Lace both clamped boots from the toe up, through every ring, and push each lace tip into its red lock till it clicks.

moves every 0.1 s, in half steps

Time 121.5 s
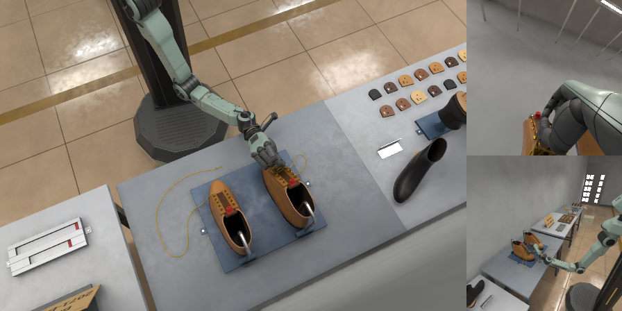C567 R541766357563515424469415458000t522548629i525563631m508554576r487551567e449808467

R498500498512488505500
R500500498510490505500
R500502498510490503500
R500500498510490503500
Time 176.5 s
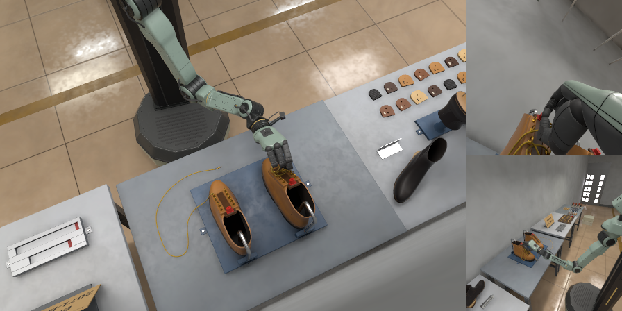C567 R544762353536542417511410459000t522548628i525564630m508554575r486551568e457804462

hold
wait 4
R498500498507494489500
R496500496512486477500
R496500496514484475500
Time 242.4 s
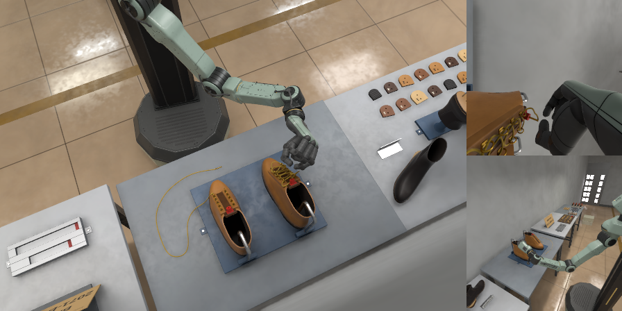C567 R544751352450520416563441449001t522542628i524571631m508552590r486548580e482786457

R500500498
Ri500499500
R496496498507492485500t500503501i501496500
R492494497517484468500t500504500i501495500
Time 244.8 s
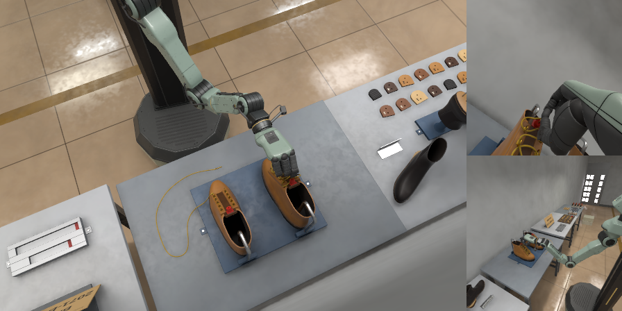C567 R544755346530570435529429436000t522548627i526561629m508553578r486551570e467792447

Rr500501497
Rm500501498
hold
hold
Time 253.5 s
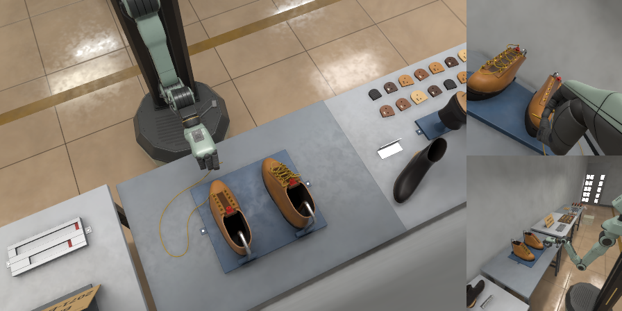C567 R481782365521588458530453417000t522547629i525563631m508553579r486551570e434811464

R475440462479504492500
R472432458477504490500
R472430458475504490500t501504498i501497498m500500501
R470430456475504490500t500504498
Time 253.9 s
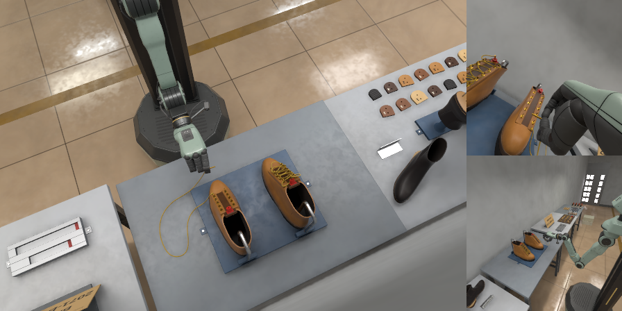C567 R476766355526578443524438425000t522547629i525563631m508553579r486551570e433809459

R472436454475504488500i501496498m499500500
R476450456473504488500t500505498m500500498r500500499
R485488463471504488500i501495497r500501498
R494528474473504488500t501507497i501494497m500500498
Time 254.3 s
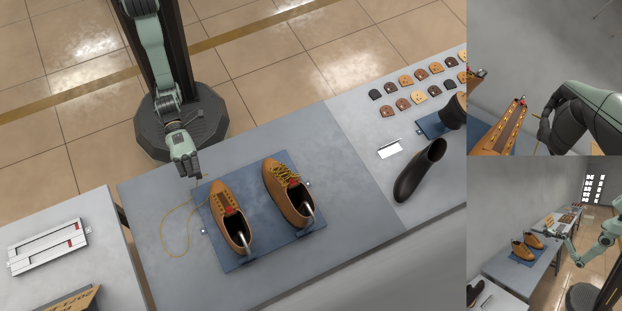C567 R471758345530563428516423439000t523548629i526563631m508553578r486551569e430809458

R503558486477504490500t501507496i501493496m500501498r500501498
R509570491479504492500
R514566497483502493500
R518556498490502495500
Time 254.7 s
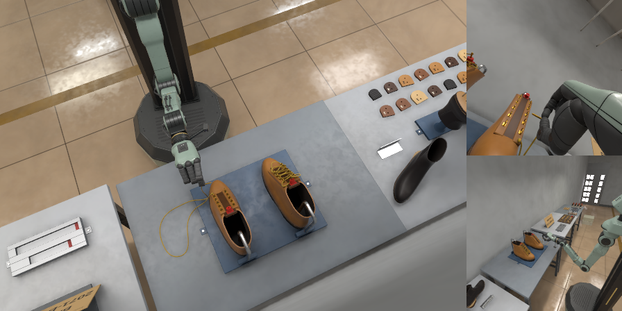C567 R473770343532551420510415449000t522548629i525563631m508554576r486552568e427813472

R524536500494500497500t500505497i501495497
R532520501t500504498i500496498m500499501r500499501
R532512503m500499502r500499502
R528510504i501496498
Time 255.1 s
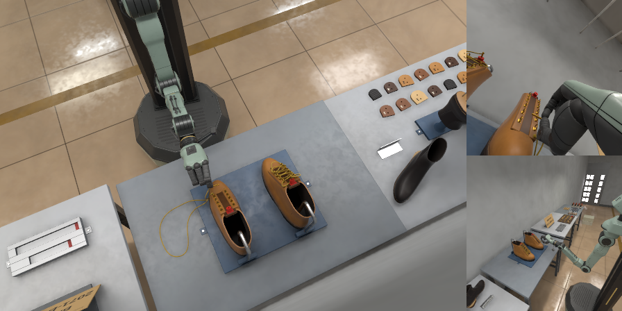C567 R480776343532549419509413451000t522548629i525563631m508553577r486551569e427814475

R516506501m500500502r500500502
R506500499
hold
hold
R502500498513506507500
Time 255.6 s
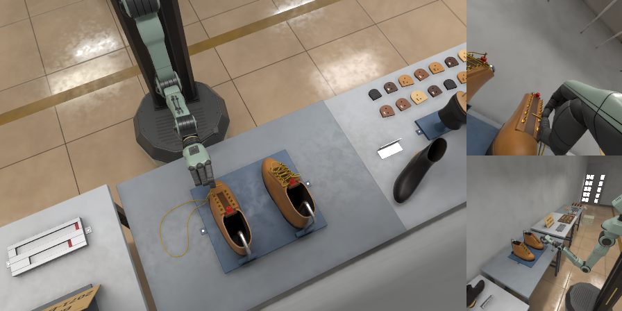C567 R481776343532549419509413451000t522548629i525563631m508553579r486551570e428814475

R502502496525510512500
R501502494529510514500m500500501r500499500
R503504494529510514500
R503504494527512514500m500499500
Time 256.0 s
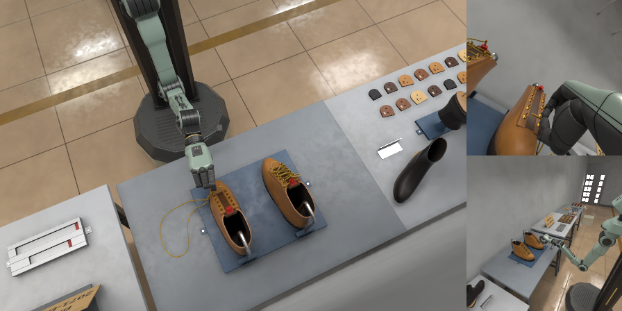C567 R482778343521567429512426434000t522548629i525563631m508553580r486550570e432811467

R503506492525510514500t501505497i501495497m500500498r500501499
R503508492517506509500t501506497r500501498
R505508492i501494496m500501498r500501498
R503506494t500504498i500496498m500501498
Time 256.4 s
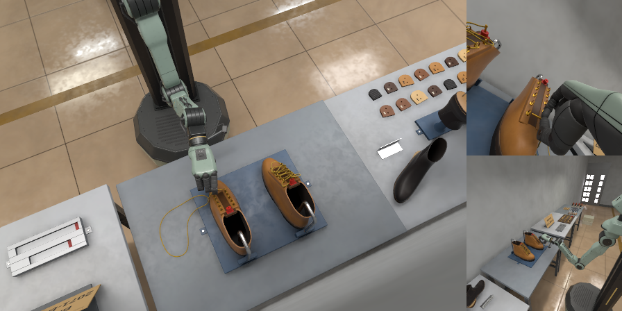C567 R482780341513576437513435425000t523548629i525563631m508554578r486551569e436809460

Rm499500500
Rm500499502r500499501
Rr500499502
hold
hold
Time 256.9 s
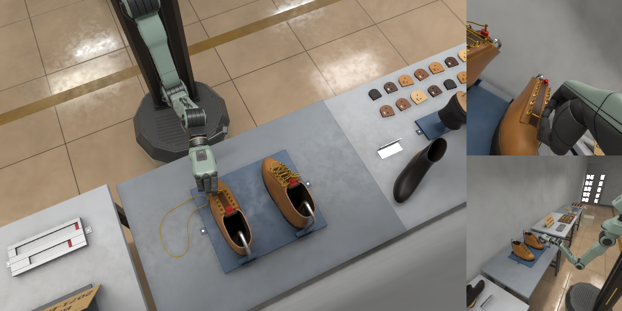C567 R482780341513576437513435425000t522548629i525563631m508553579r486550570e436809460

hold
R504502500
R510502501
R512502501502498498500
R512502501501494494500
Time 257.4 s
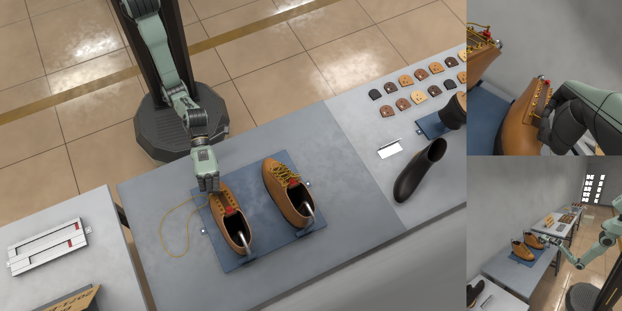C567 R484781341514576437513436425000t522548629i525563631m508553579r486550570e437809460

R508504499501490490500
R508504499503486486500
R510504499503484484500
R508504499503484484500
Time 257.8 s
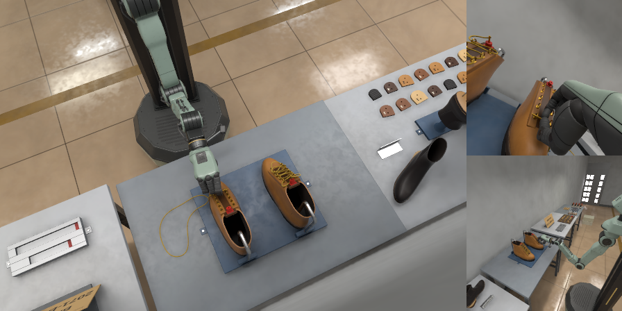C567 R487781341527576440514436425000t522548629i525563631m508553579r486550570e435809460

R508502499503486486500
R508502499501488488500
R504500502501492492500
hold
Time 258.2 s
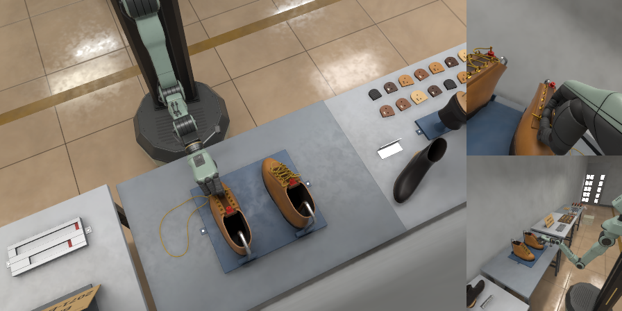C567 R489782341538574444515435425000t522548629i525563631m508553579r486550570e433809460

R500500500
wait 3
Rt500503498i500497498m500500502r500500501
Rt500500499i500501499m500500505r500499504
Rt500496499i499506499r500499507
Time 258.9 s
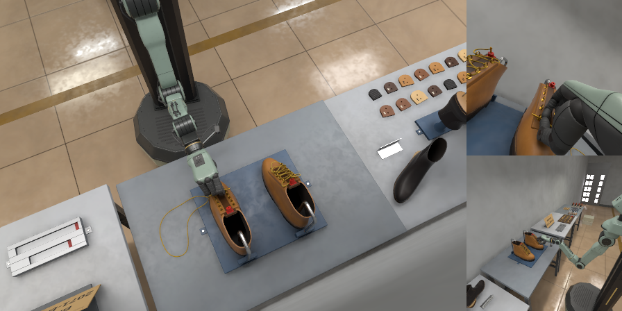C567 R489782341539574445515436425000t522547629i525564631m508553581r486550572e433809460

Rt500495500i499507500r500499507
Rm500500503r500499506
Rr500499503
R498496502m500500503
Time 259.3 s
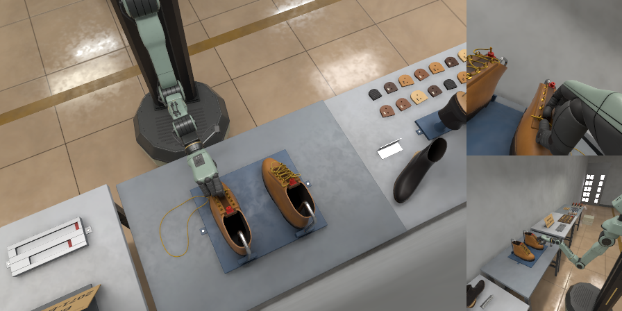C567 R489782341539574445515436425000t522543629i524570631m508553585r487548580e433809460

R493490507m500500503
R487486511
R485484511m500500502
R489488507m500500502
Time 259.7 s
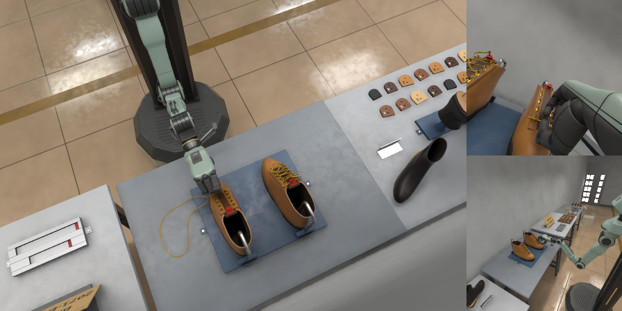C567 R486779343539573444515435425000t522542629i524571631m508553588r486548580e432809460

hold
R500500500
hold
hold
R510500505493508509500
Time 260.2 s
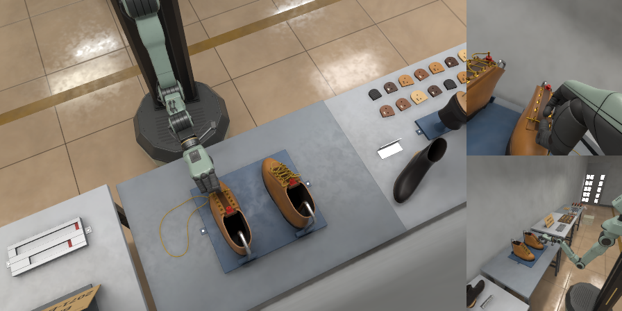C567 R486779343539574445515436425000t522542629i524571631m508552590r486548580e432809460

R519500510485516517500
R523502512484520521500
R523500510482520522500
R523502510482520522500
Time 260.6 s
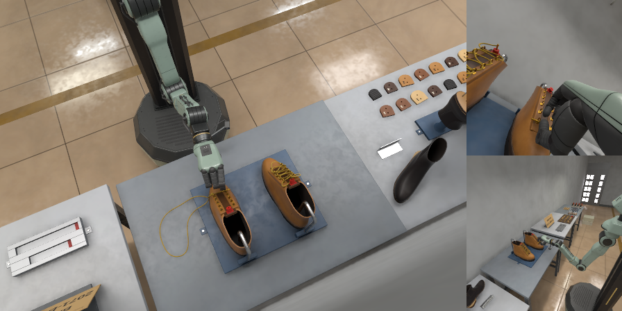C567 R490779345520570432515429431000t522542629i524571631m508552590r486548580e436810465

R523504508484518521500
R522508502487516517500
R518512494491512513500
R511512491495506508500
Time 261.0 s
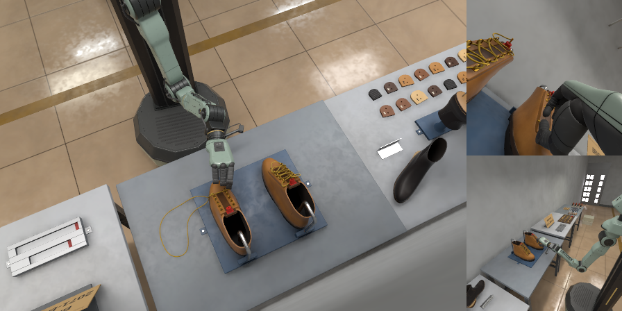C567 R493780346503565424517425436000t522542629i524571631m508552590r486548580e439810467

R503510490
R499508490
R499506490
hold
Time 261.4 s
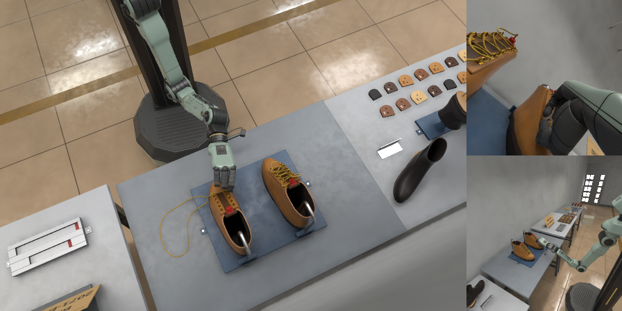C567 R494782343500564423518424437000t522542629i524571631m508552590r486548580e440810466

R500502498
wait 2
Rt500502500i500498500
Rt500505500i501494500
hold
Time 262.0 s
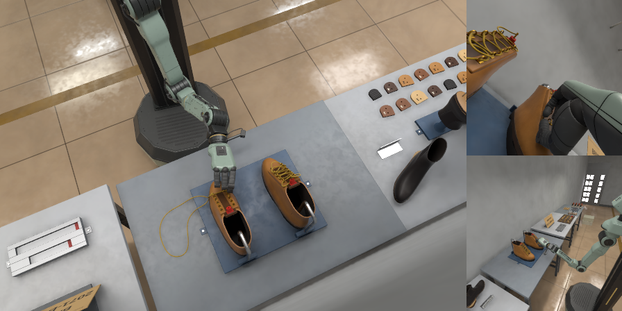C567 R494782343501564423518424437000t522544629i524568631m508552590r486548580e440810466

Rt500504500i501494500
Rt500504500
Rt500500499i500498499
R502500500t501502498i501496497m500500498r500500498
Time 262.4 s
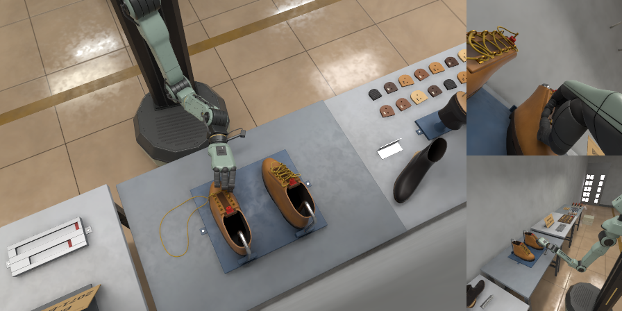C567 R494782343501564423518424437000t522548629i525564632m508552590r486548580e440810466

R508500501t501505497i501494496m500499496r500500496
R516500505t501506497
R521498508t501507497m500500496r500500496
R521494512i501494497m500500496r500500497
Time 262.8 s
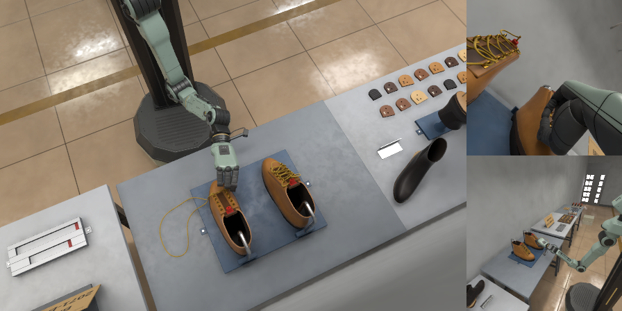C567 R497782344501564423518424437000t522548628i525563631m508552585r487548576e441810466

R518488519i501494496m500500496r500500497
R514482525m500500496r500501497
R509476531m500500496r500501497
R503474534m500500496r500501497
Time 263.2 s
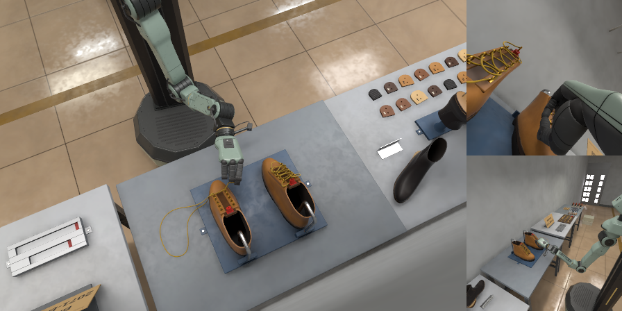C567 R500778349501564423518424437000t522548628i525563631m509552580r486549571e443810467

R500484522
Rm500501498r500501497
hold
hold
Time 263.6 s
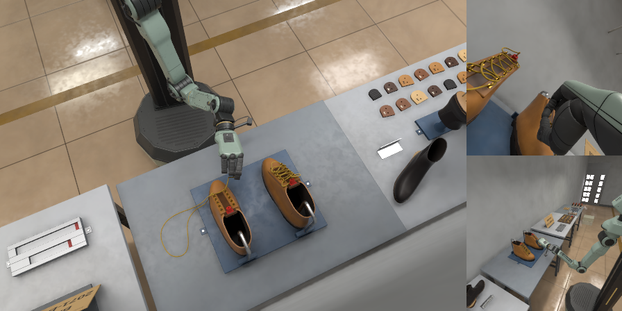C567 R500776352501564423518424437000t522548628i525563631m509553577r486550569e443810468

Rm500501499r500502499
hold
R500496500
R504474500
R508446501
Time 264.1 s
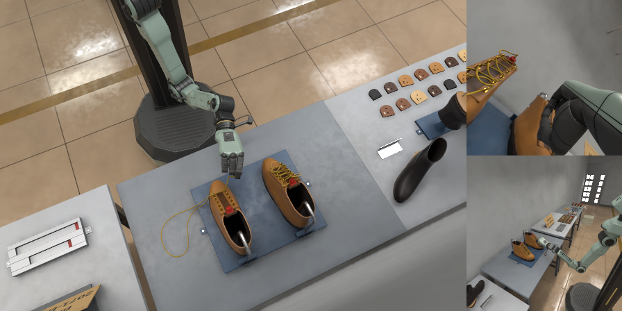C567 R501772352501564423518424437000t522548628i525563631m508554576r486552567e444809467

R510424503500498502500
R512410501
R514402501502500502500
R516398503502500502500
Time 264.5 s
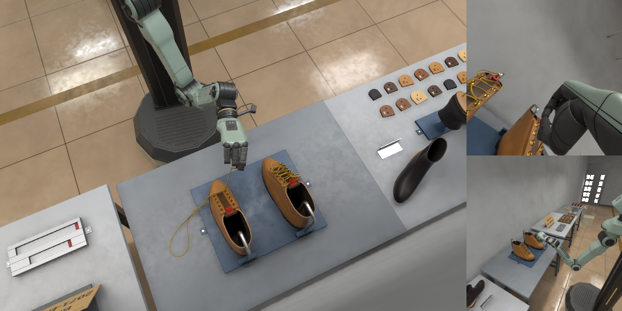C567 R504752352500565424519425437000t522548628i525563631m508554576r486552567e453803457

R516394503500500502500
R514394503500500502500
R514394503500498502500
R514394503500498502500
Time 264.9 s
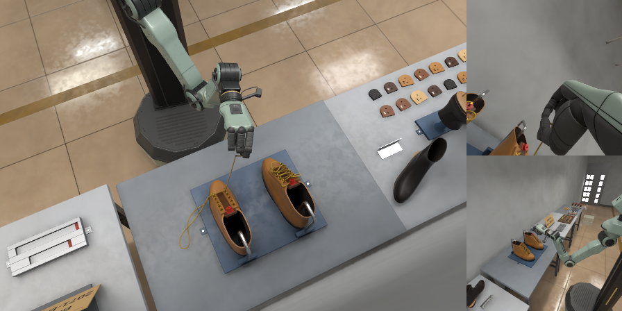C567 R507728353500565424521425437000t522548628i525563631m508554576r486552567e466791445

R516396501500500502500
R516396501500500502500
R514396503500500502500
R514394503500498502500
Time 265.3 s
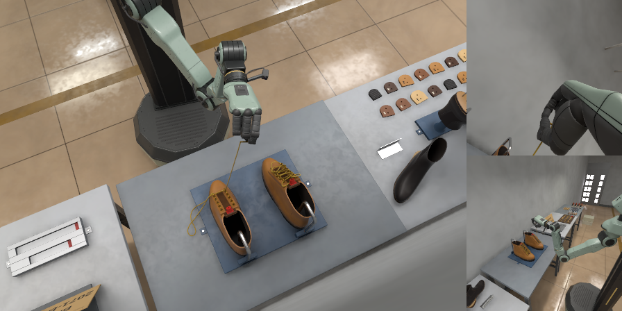C567 R510705353499565424522426436000t522548628i525563631m508554576r486552567e479774435

R514394503500498502500
R514396503500500502500
R514396503500500502500
R514394503500498502500
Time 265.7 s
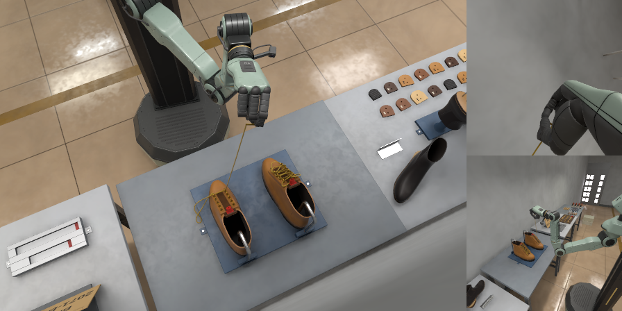C567 R513685354498566425524427436000t522548628i525563631m508554576r486552567e489752428

R514394501500498502500
R514396501
R514396503500500502500
R516396505
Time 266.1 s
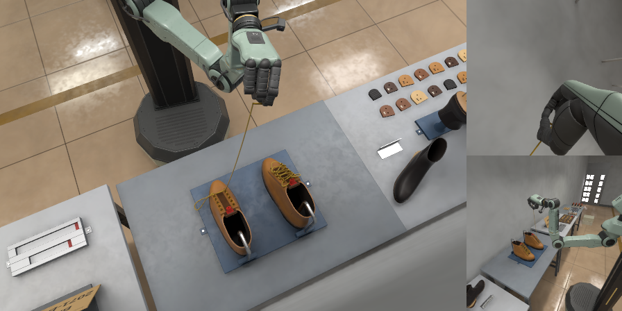C567 R517658354497567425526428435000t522548628i525563631m508554576r486552567e495729425

R514394503498498502500
R514394503
R514396501498498500500
R514398503500498502500
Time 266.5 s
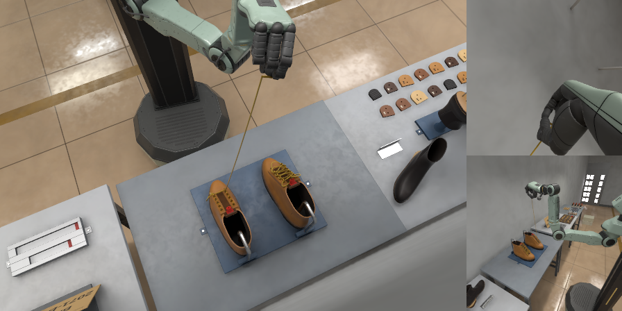C567 R520635354496567426527429435000t522548628i525563631m508554576r486552567e497705426

R512406503
R510418503498498500500
R510434501
R508450499498498500500
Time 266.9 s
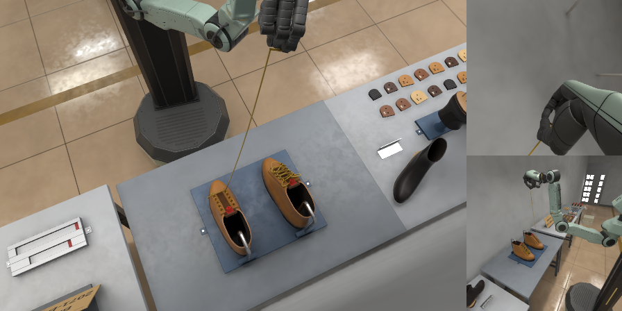C567 R522619355496567426528430435000t522548628i525564631m508554576r486552567e495684430

R506472499
R502490500
hold
hold
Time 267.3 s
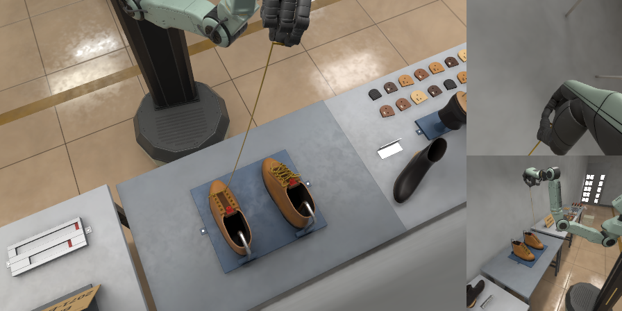C567 R523615355496566425529429436000t522548628i525564631m508554576r486552567e495681431

hold
hold
hold
hold
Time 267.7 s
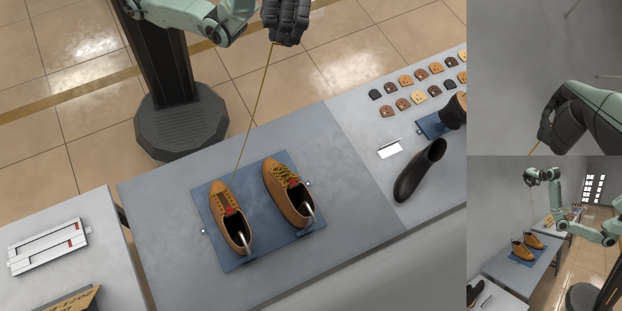C567 R523616355496566425529429436000t522548628i525564631m508554576r486552567e495681431

hold
hold
hold
hold
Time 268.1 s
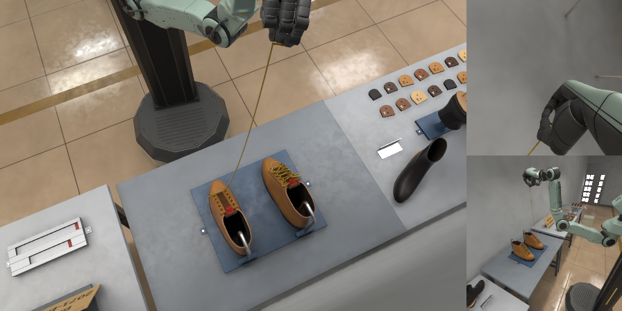C567 R523616355496566425529429436000t522548628i525564631m508554576r486552567e495681431

R498520498
R494542497
R493564493
R493576493498500498500t500505498i501493496
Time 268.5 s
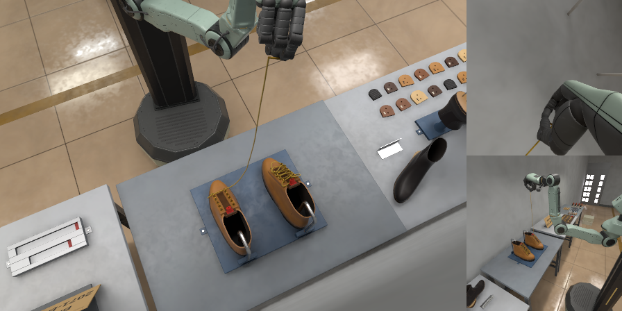C567 R522626354497566425529429436000t522548628i525563631m508554576r486552567e496690428

R491590493498498498500
R487600493
R487604493500498500500
R487606491500498498500
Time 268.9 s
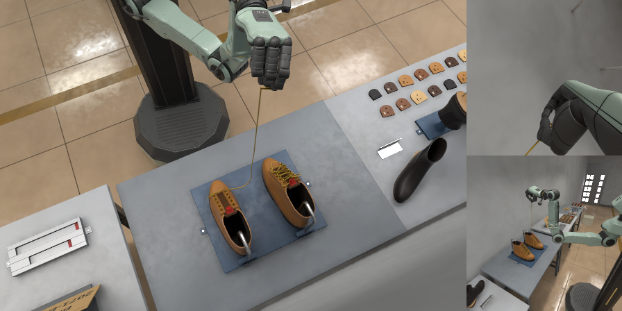C567 R519648353499564423529427438000t522548628i525563631m508554576r486552567e496714425

R487606491500500498500
R489606493498500498500
R489606493
R487604493500498500500
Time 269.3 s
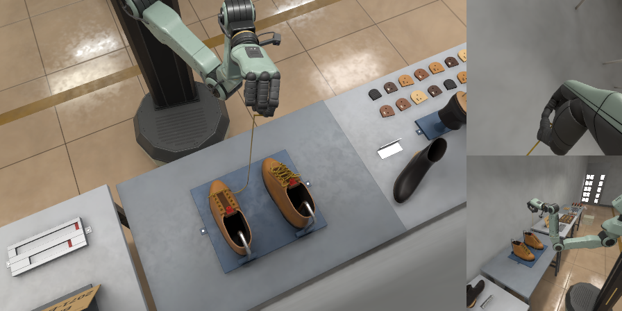C567 R517669351501563422529425440000t522548628i525563631m508554576r486552567e492739425

R487604493500498498500
R487606491500498498500
R489604491
R487604493498500498500
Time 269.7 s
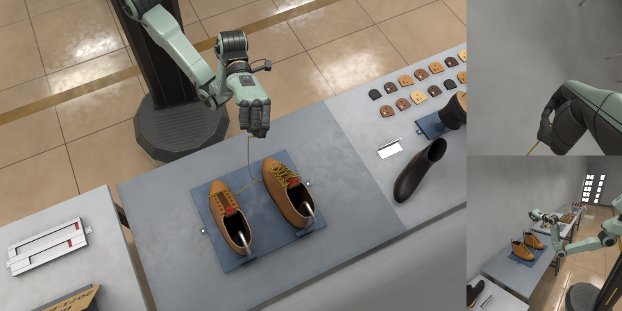C567 R515692349503562422529425441000t522548628i525563631m508554576r486552567e483761428

R487604493498498498500
R489606493
R487606493498498498500
R487604493
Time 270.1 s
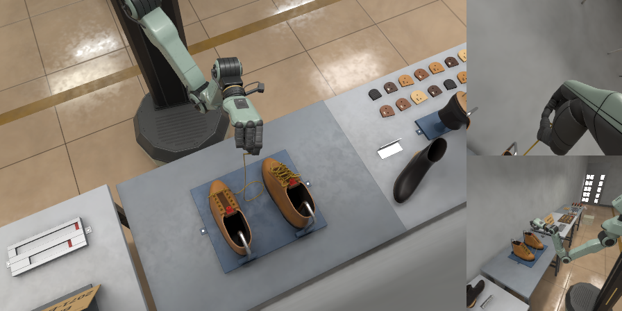C567 R512719348505560421528423443000t522548628i525563631m508554576r486552567e472781437

R487604491498498498500
R489604493
R487606493498498498500
R487604493
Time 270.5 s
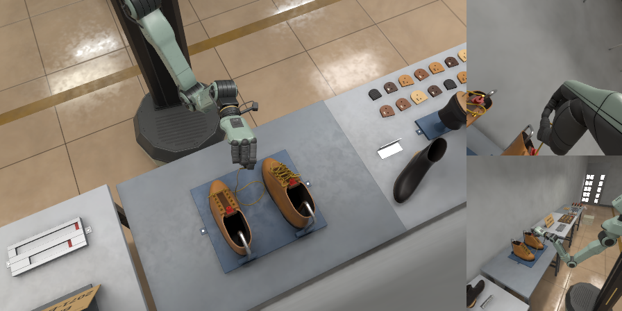C567 R509742346507559420528422445000t522548628i525563631m508554576r486552567e459796448

R487602491498498498500
R485596491496498498500
R473578488490500501500
R462556483486502501500
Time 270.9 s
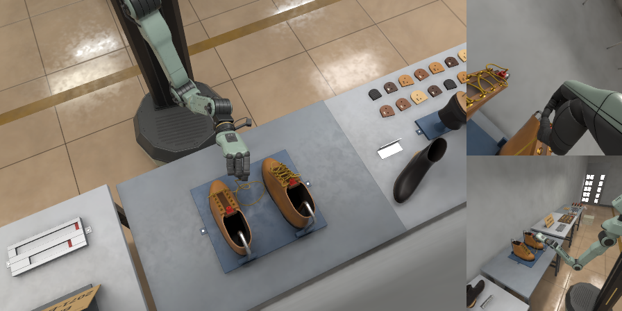C567 R506760344508556417528419448000t522548628i525563631m508554576r486552567e447806459

R454534480482504502500
R452518480482504504500
R456514482488504503500
R463512485494502501500
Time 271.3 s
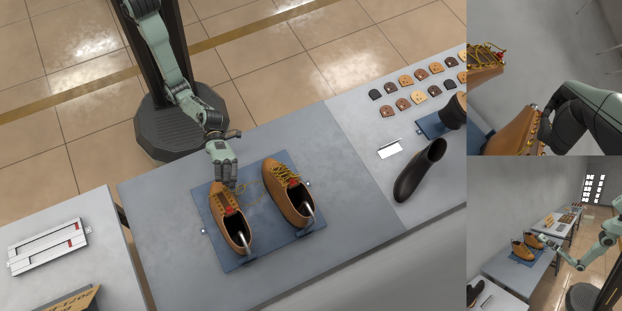C567 R494765339505545411528414458000t522548628i525563631m508554576r486552567e440809463

R467512489
R473512490
R485506493
hold
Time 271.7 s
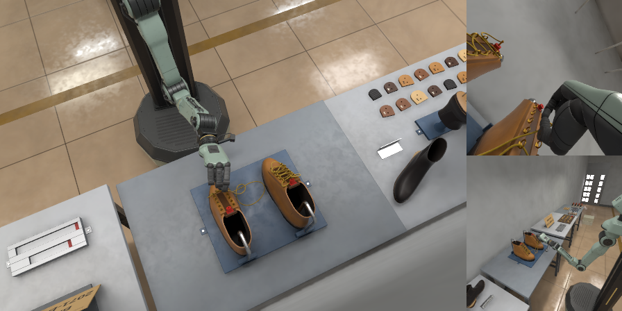C567 R490767337505545411528414458000t522548628i525563631m508554576r486552567e437810464

R500500500
hold
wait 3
R496506502510492495500
R494510504519486490500i502493495
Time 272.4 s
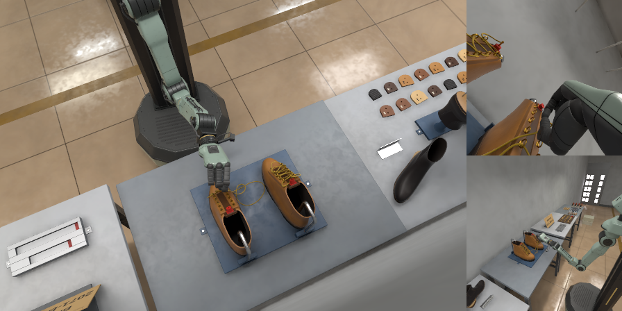C567 R490767337506546411528414457000t522548628i525563631m508554576r486552567e437810464

R493510507523482488500
R495512506525480486500
R495514506527480486500
R495514506527480486500
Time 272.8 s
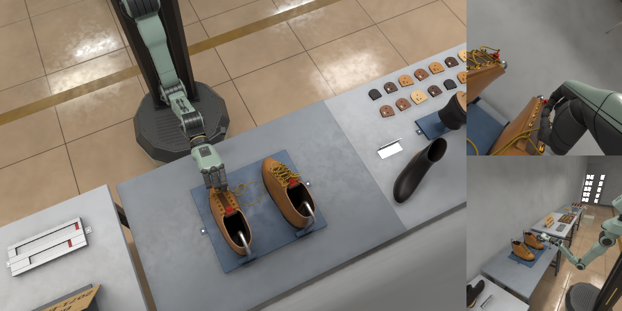C567 R489771339525561425527421444000t522548628i526563631m508554576r486552567e434810462

R495512506525480486500
R494514504525480486500
R492514505527480486500
R492514505527480488500
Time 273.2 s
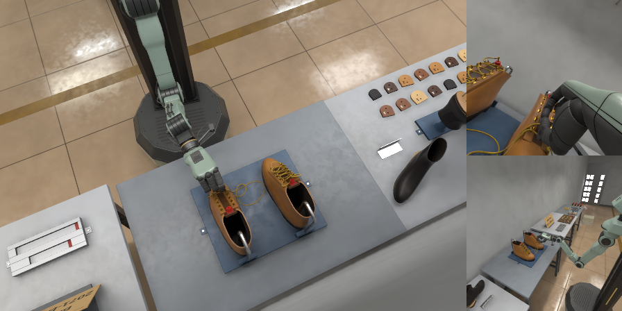C567 R488775341542571443528430434000t522548629i526563631m508554576r486552567e432808457

R494516504525480488500
R496516502521482488500
R498518500513488493500
R500516498506496497500
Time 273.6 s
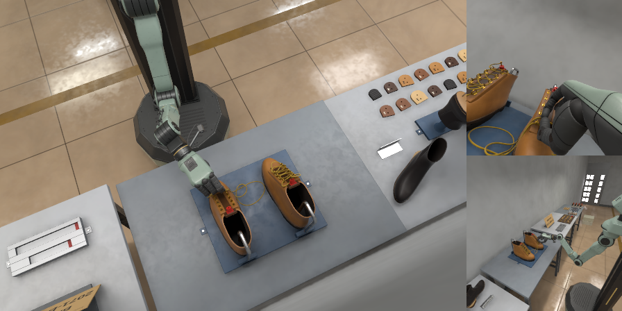C567 R488778343553574460532438428000t522548629i526563631m508554576r486552567e429807452

R500510498
hold
hold
R500502500496504494500
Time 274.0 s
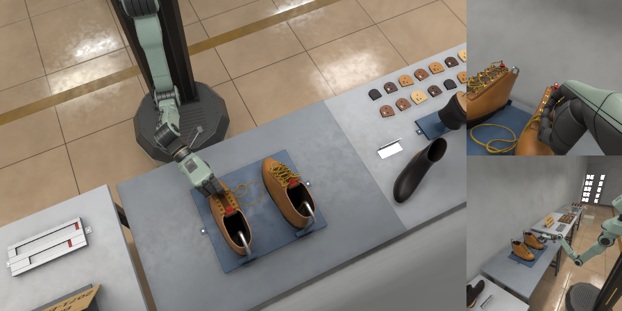C567 R488780343554575461532439427000t522548629i526563631m508554576r486552567e429807453

R502504498491510489500
R502504500493508493500
R500500500t501507496i500493496
R496500496
